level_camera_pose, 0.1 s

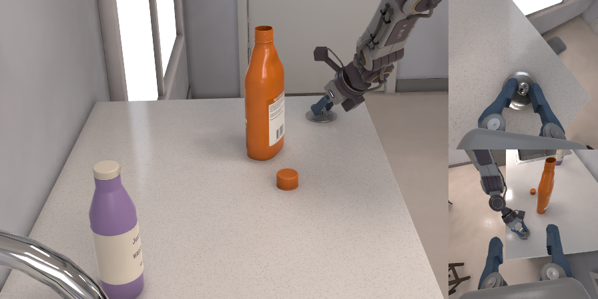R 170 324 1382, -3 61 -79, -99 -10 -4, 72. L 187 573 1280, -45 72 53, 76 -1 66, 19. Base. Camera 1511, -2 46 89, 100 4 0
R543581595497561421401490496072 L547643570455572553576499566019 B500500500

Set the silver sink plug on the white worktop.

L546644570454572553575500566045
